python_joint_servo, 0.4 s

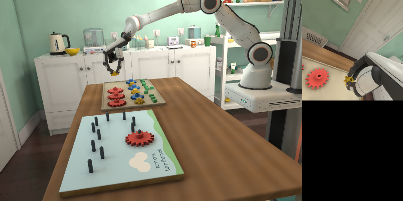R joints 22 38 68 -4 42 -21, 804 -264 106, 1 0 -100, 96 -27 1, 13, tips 22 46 176, 33 81 178, 9 80 178, -14 59 82, -31 59 73. Torso joints 358. Base. Camera 813 1089 348, -15 -94 -31, -98 18 -5
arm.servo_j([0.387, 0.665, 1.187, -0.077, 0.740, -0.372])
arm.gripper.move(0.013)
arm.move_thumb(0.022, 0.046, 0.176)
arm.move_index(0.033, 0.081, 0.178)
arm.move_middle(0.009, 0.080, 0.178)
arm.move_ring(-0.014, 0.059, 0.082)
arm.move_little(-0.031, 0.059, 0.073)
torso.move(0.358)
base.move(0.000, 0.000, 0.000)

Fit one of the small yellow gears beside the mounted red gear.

arm.servo_j([0.264, 0.567, 1.336, -0.065, 0.693, -0.353])
arm.gripper.move(0.000)
arm.move_thumb(0.021, 0.059, 0.172)
arm.move_index(0.032, 0.077, 0.176)
arm.move_middle(0.008, 0.072, 0.174)
arm.move_ring(-0.015, 0.061, 0.080)
arm.move_little(-0.030, 0.059, 0.072)
